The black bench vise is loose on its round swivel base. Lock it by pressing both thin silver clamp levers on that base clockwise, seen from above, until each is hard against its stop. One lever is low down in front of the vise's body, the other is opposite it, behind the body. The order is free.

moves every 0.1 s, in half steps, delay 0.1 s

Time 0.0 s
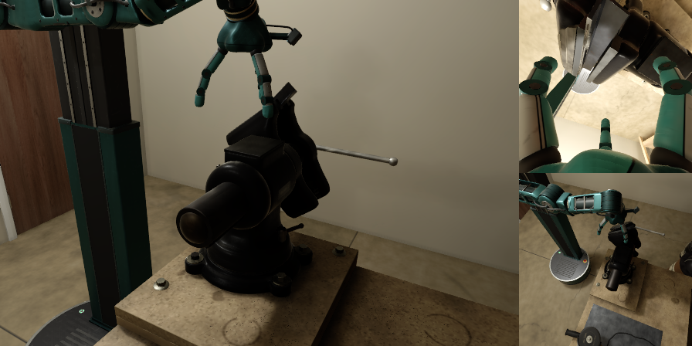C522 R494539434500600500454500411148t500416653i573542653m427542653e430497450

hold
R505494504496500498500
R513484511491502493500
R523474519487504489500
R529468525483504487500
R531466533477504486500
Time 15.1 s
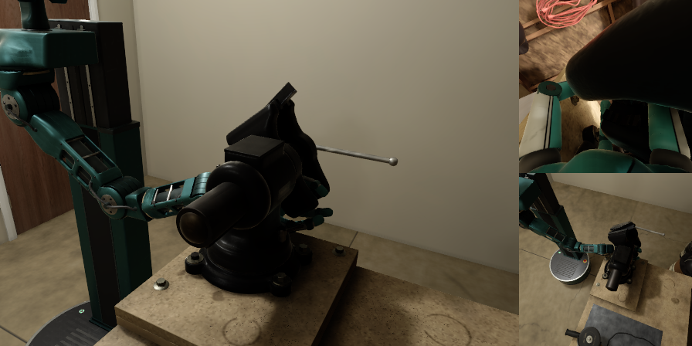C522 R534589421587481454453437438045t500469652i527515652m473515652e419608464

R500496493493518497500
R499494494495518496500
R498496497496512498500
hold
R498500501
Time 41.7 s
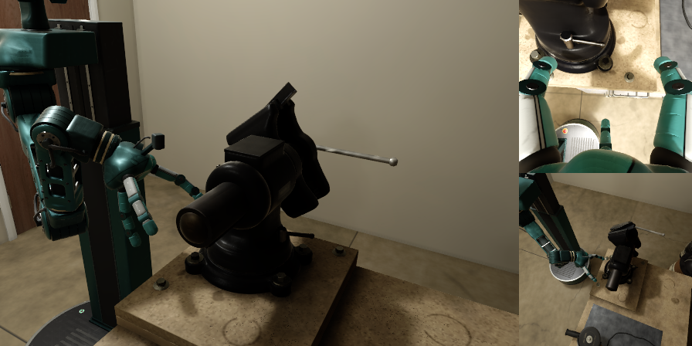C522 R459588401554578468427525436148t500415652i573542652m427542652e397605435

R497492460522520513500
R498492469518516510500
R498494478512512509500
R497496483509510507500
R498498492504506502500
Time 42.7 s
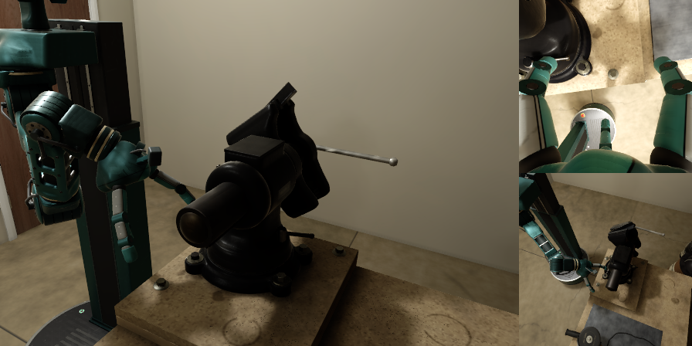C522 R459587389538590478414526456148t500415652i573542652m427542652e399592428

R522522489
R514518492
R505516497
R490510503
R477506509
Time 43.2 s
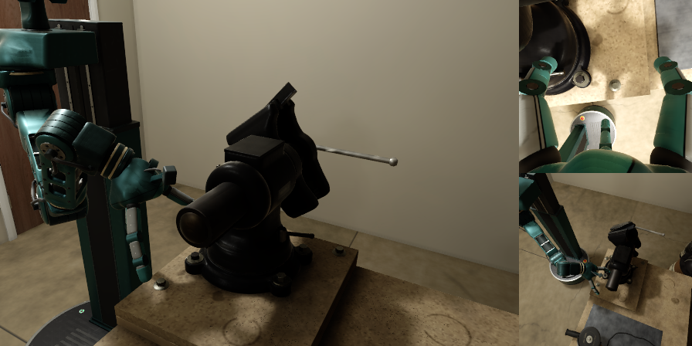C522 R464593387538590478414526456148t500415652i573542652m427542652e400593429

R474504511t500501501
R476502514501500502500
R479500515t500503502
R483500515t500504502
R484502516t500505501
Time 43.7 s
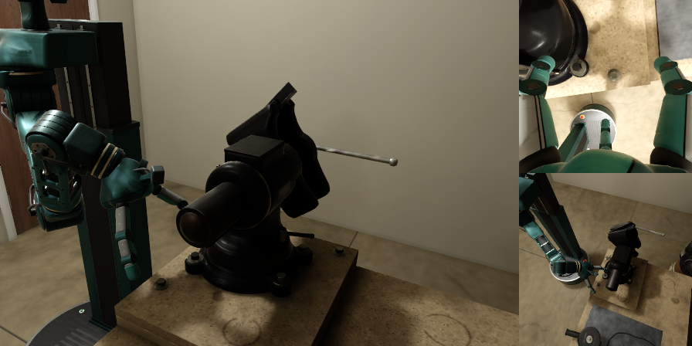C522 R458594390538590478413526457148t500413652i573542652m427542652e398598430

R485502518t500505501
R488500519t500504501
R490500522
R495500522t500502501
R497500518
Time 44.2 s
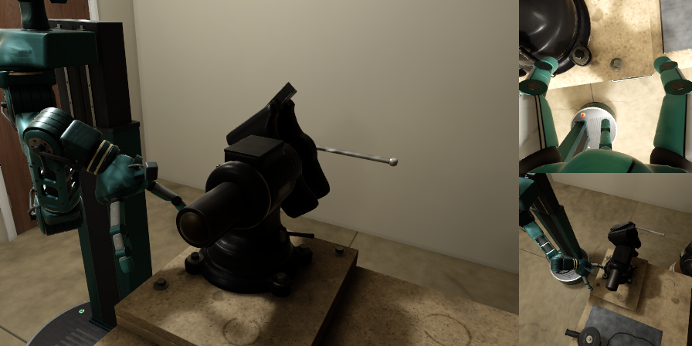C522 R455594394538590478413526457148t500417653i573542652m427542652e397601432

R500500512
Rt500499500
hold
R500500507
Rt500498499
R501494497
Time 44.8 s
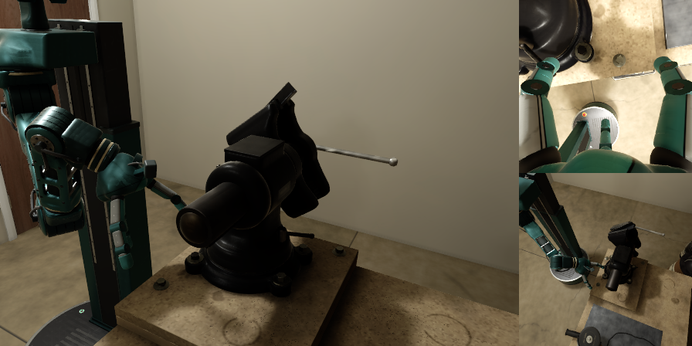C522 R454594396538590478413526459148t500418654i573542652m427542652e397602432

R503486489t500497499
R500466493t500497499
R497450499
R487442489t500501500
R474444476t500501500
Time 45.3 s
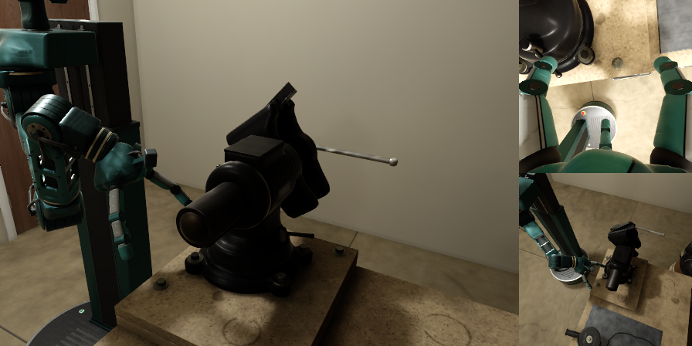C522 R455588395538590478414526457148t500415652i573542652m427542652e398596429

R462460464
R456480459
R461494463
R472500473
R486500485
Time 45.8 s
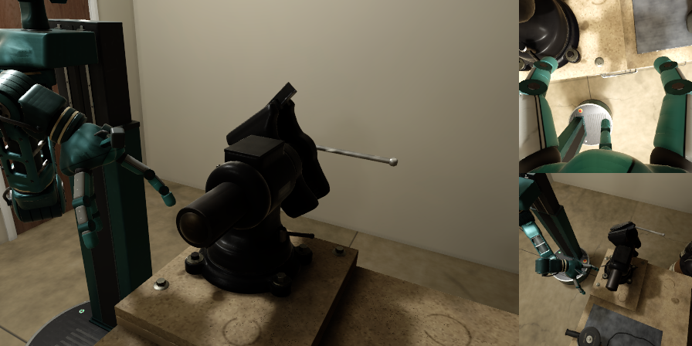C522 R445579386538590478414526457148t500416652i573542652m427542652e392588422

hold
R500500500
hold
hold
hold
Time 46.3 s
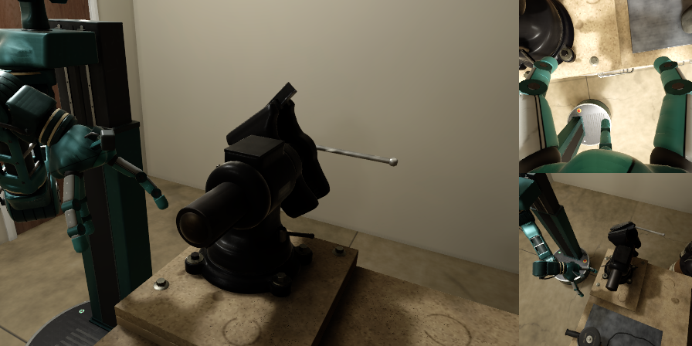C522 R443579384538590478414526456148t500416652i573542652m427542652e391587421

hold
hold
hold
hold
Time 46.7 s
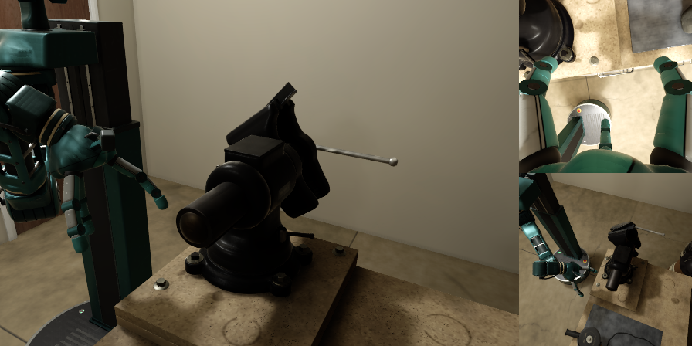C522 R443579384538590478414526457148t500416652i573542652m427542652e391587421

hold
hold
hold
hold
hold
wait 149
done
